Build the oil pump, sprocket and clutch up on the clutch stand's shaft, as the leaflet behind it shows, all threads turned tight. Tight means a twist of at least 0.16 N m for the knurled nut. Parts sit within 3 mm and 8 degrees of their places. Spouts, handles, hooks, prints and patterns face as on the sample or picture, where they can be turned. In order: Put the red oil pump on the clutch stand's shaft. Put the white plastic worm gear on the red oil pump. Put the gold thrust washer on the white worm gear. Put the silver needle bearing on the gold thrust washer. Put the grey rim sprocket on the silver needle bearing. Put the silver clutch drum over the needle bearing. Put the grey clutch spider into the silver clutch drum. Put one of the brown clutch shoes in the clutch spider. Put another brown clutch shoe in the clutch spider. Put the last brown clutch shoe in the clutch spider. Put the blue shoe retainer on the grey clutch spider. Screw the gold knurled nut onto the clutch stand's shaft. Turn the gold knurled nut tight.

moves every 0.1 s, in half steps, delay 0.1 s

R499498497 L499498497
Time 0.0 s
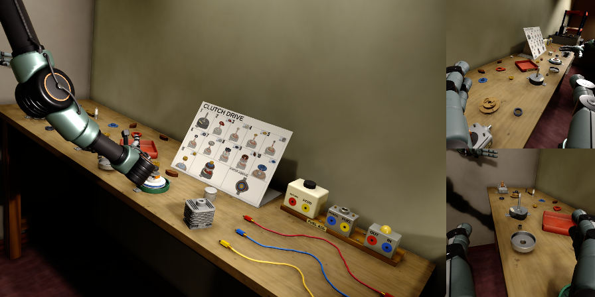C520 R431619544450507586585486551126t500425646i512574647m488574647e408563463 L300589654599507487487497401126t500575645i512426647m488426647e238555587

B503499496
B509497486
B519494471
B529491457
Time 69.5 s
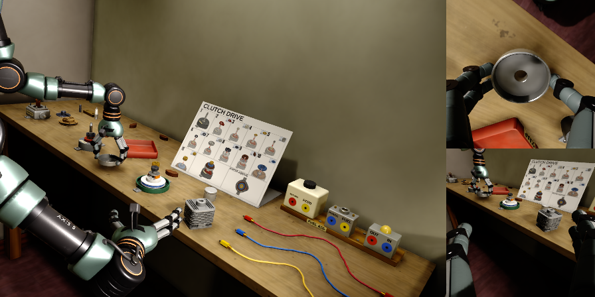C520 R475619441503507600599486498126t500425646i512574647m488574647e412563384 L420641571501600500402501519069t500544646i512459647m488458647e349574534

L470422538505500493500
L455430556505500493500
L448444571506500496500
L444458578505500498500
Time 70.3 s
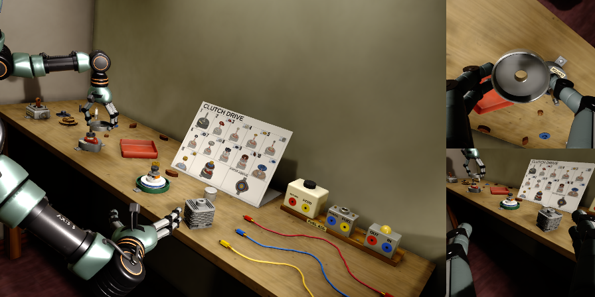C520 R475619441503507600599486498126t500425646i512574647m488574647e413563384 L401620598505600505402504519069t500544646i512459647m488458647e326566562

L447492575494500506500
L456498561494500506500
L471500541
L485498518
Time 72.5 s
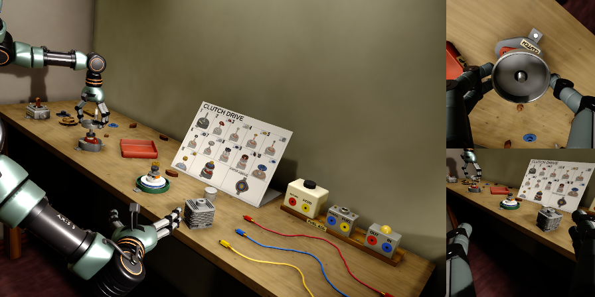C520 R475619441503507600599486498126t500425646i512574647m488574647e412563384 L391629613500600500402500519069t500544646i512459647m488458647e325562569

hold
L499500497
hold
hold
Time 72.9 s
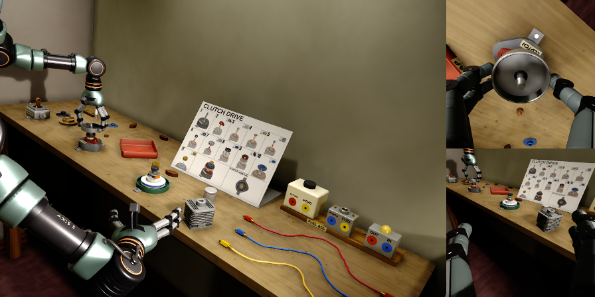C520 R475619441503507600599486498126t500425646i512574647m488574647e412563384 L391631613500600500402500519069t500544646i512459647m488458647e325562569

L498496499
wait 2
L496494499
hold
L498496499
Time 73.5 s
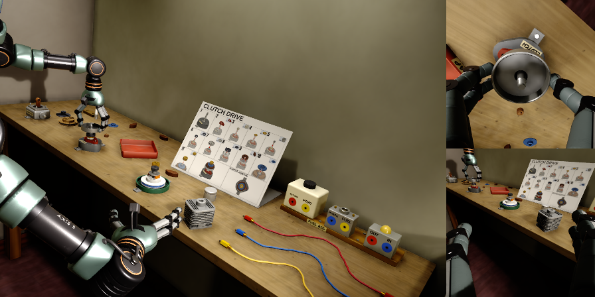C520 R475619441503507600599486498126t500425646i512574647m488574647e412563384 L391630613500600501402500519069t500544646i512459647m488458647e324562569

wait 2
L499498497
L499502497
L498506499
L498508499
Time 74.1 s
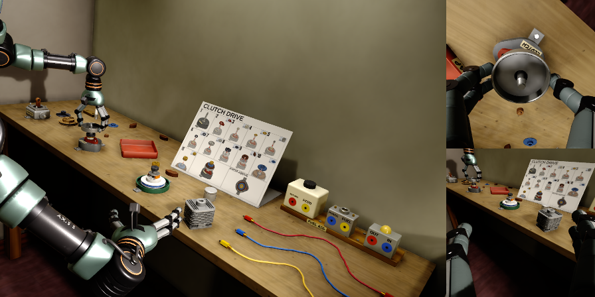C520 R475619441503507600599486498126t500425646i512574647m488574647e413563384 L391631613500600500402500519069t500544646i512459647m488458647e325562568

L498508499
L498510499
L500510500
L498508499
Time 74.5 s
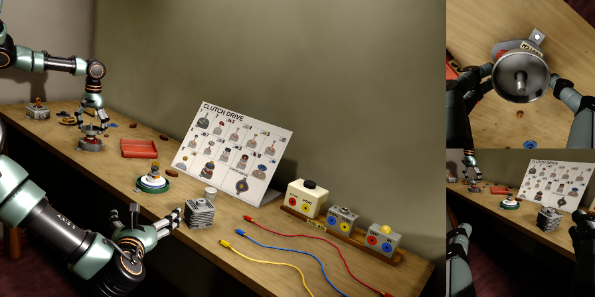C520 R475619441503507600599486498126t500425646i512574647m488574647e412563384 L391633613500600500402500519069t500544646i512459647m488458647e326563568

L498504499
hold
hold
L499496497t500491499i500507499m500508499
L499494497t500496500i500503500m500503500
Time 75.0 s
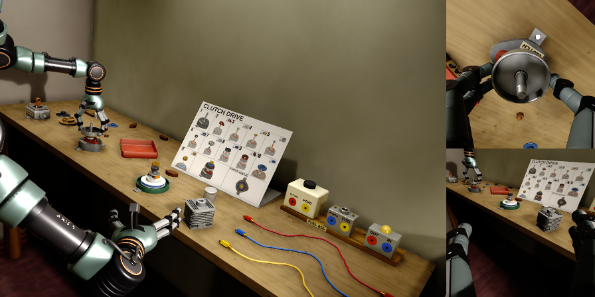C520 R475619441503507600599486498126t500425646i512574647m488574647e413563384 L391634613500600501402500519069t500544646i512459647m488458647e326563567

L498486499t500501500i500499500m500499500
L498476499t500502500i500498500m500498500
L498464499t500503500i500497500m500497500
L498456499t500503500i500496500m500497500
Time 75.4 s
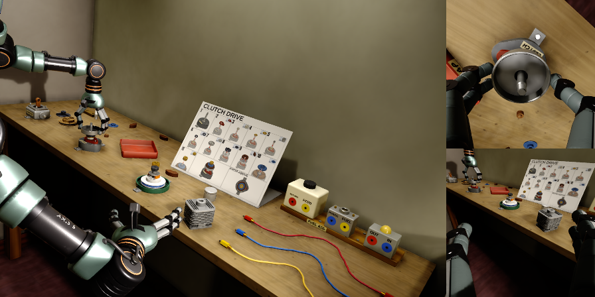C520 R475619441503507600599486498126t500425646i512574647m488574647e413563384 L391631613500600500402500519072t500547646i512457647m488457647e325562569

L496454499t500502500i500496500m500496500
L498458499501502498500i500497500
L499470502509510493500
L501482503519520488500
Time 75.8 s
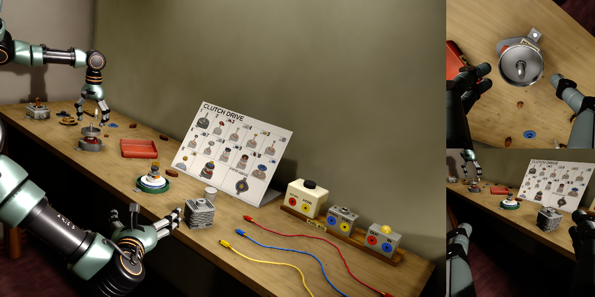C520 R475619441503507600599486498126t500425646i512574647m488574647e413563384 L391622613501600502402501520078t500549646i512454647m488453647e321560571

L503490503526524486500
L507490505529526484500
L509490505530524487500
L510488508529524489500
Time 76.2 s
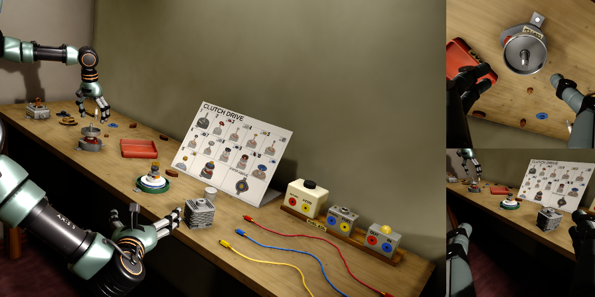C520 R475619441503507600599486498126t500425646i512574647m488574647e413563384 L393620614513597519408505538078t500549646i512453647m488453647e312559569

L512488508529524489500
L511488510531524490500
L511488510533522490500
L511486510532522492500
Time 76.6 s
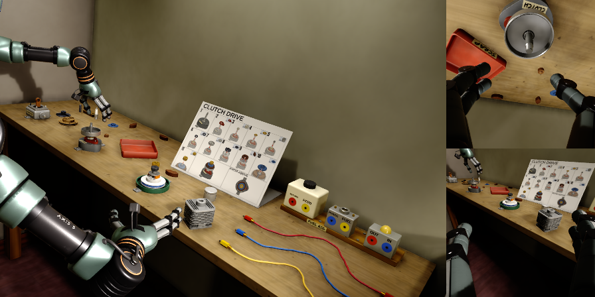C520 R475619441503507600599486498126t500425646i512574647m488574647e413563384 L396618617525590537416501554078t500549646i512453647m488453647e307559565

L514482513525518494500
L518482517518512496500
L513488511
hold
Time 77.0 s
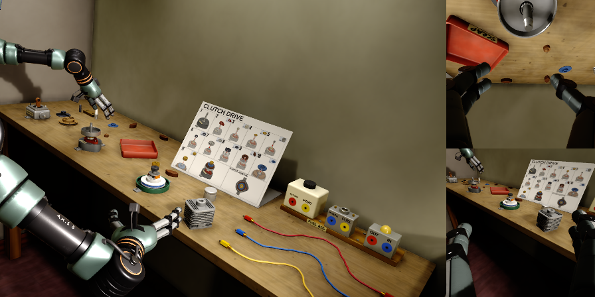C520 R475619441503507600599486498126t500425646i512574647m488574647e413563384 L399614620533582548422494563078t500549646i512453647m488453647e307560563

hold
hold
hold
hold
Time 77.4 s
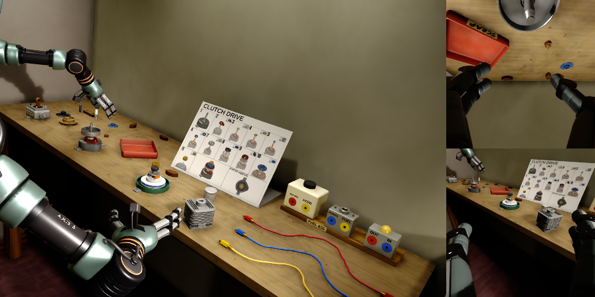C520 R475619441503507600599486498126t500425646i512574647m488574647e413563384 L400614620533582548422494563078t500549646i512453647m488453647e306560563

B501502501
B504509505
B509520510
L496502505500500500500 B514531515
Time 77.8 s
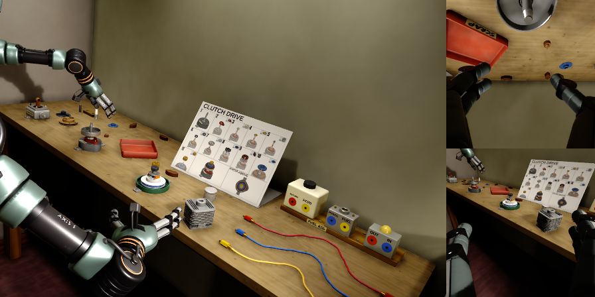C520 R475619444502507600599486499126t500425646i512574647m488574647e414563389 L398614622532581549422494562078t500549646i512453647m488453647e305560567

B519541520
B522549524
B525556528
B526560530
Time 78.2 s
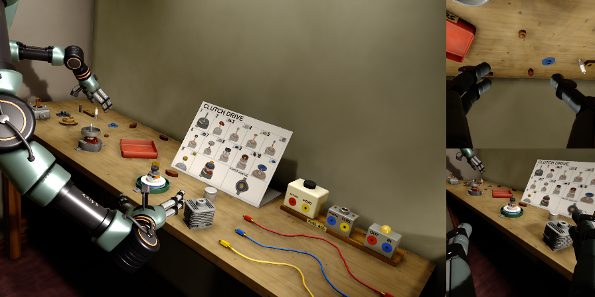C520 R474619472496507600599486505126t500425646i512574647m488574647e417563416 L387614645529581550418494557078t500549646i512453647m488453647e296560585

B527561530
B528562531
B527560530
L498498499 B525556529
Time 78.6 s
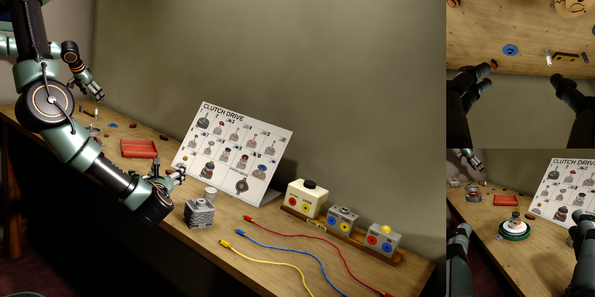C520 R471619512487507599598486514126t500425646i512574647m488574647e419563450 L368614677524582553413494549078t500549646i512453647m488453647e284560608

B522552526
B519544522
B516535517
B512525513
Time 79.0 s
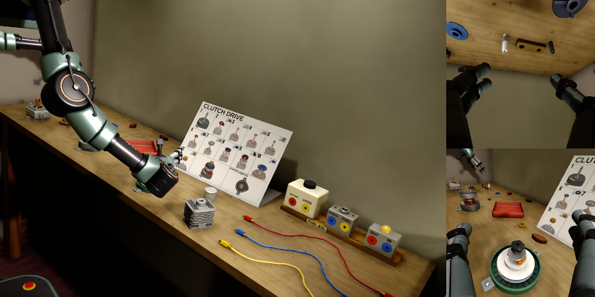C520 R465619544480507598597486521126t500425646i512574647m488574647e418563475 L351615701521582554410495543078t500549646i512453647m488453647e272560625

B507515508
hold
hold
hold
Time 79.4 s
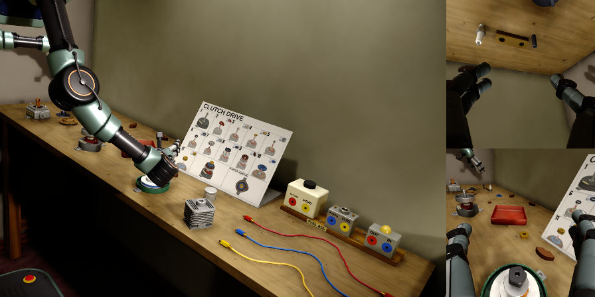C520 R463619552478507597596486523126t500425646i512574647m488574647e418563481 L346615706520582554409494541078t500549646i512453647m488453647e270560628

hold
hold
hold
hold
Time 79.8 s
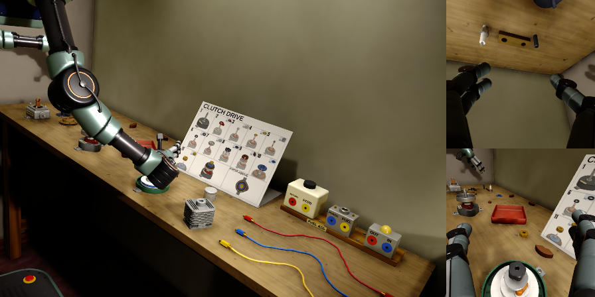C520 R464619551478507597596486523126t500425646i512574647m488574647e418563481 L346614706520581555409494541078t500549646i512453647m488453647e271560627

hold
hold
hold
L487508495485500506500t500497500i500502500m500502500
